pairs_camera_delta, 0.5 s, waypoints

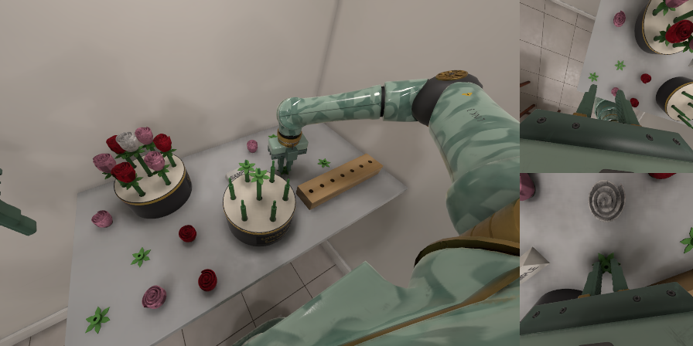R 84 -19 655, 0 65 76, 97 -19 16, 17. L -335 81 250, -4 62 79, 81 -44 39, 34. Base. Camera 508, 0 -65 -76

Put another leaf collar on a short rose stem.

R: position x=-9 y=-65 z=-131 rotation rx=-0.4 ry=-7.3 rz=-7.7 grip=-4 | L: position x=+29 y=+62 z=+122 rotation rx=-2.0 ry=+3.1 rz=+1.0 | base forward=+0 left=+0 turn_left=+0.0
